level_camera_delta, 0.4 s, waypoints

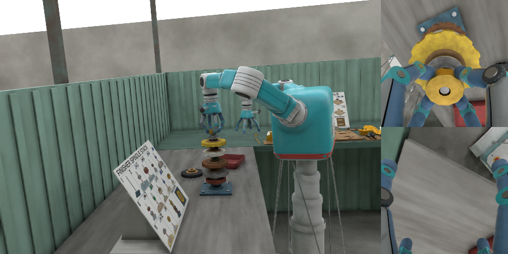R 331 410 2105, -1 100 0, -43 0 -90, 126, tips 0 -73 123, 73 0 123, 0 72 123, -72 0 123. L 78 274 1442, 1 100 0, -97 1 -24, 32, tips 0 24 122, 23 0 122, 0 -22 121, -23 0 122. Base. Camera 1324, -1 17 99, 100 7 0

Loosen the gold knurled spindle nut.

R500500500t500500500i499500500m500500500r500500500 L498499499500390500486t500474485i465500476m500535476r535500476 B500500500
